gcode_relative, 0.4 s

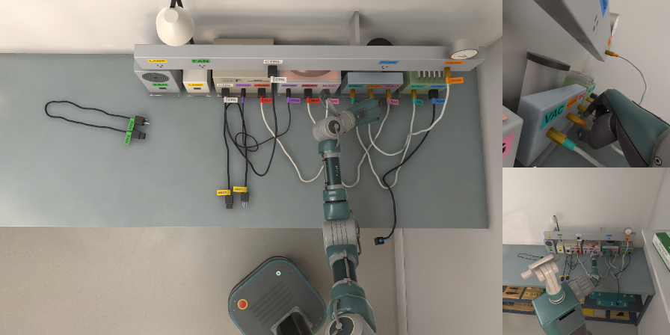R 453 -721 896, 10 -60 -79, -42 -74 52, 12, tips 14 28 124, 15 68 126, 7 43 72, -10 40 62, -22 40 57. Base. Camera 408 -168 2125, 10 -9 -99, -64 -77 0

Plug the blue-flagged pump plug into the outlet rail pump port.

G91 G1 X-19.0 Y28.6 Z29.1 A4.0 B-11.1 C3.2 S12.7
M100 (thumb) 0.9 -0.6 1.0
M100 (ring) 0.0 -0.1 2.4
M100 (little) 0.5 -0.9 1.0
